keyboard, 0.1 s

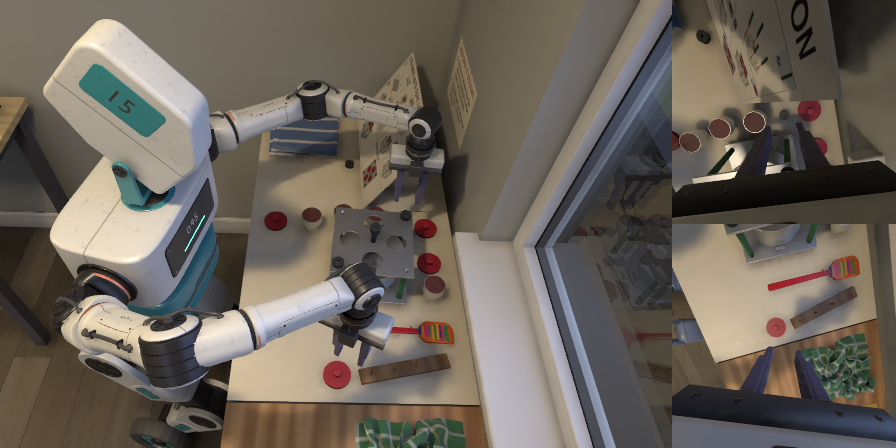R 76 980 445, 0 100 0, 91 0 -42, 40. L 241 1036 922, 0 100 0, 99 0 -10, 44. Base. Camera 1172, 4 78 62, 100 -5 0

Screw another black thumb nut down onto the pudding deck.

L> f25 q1
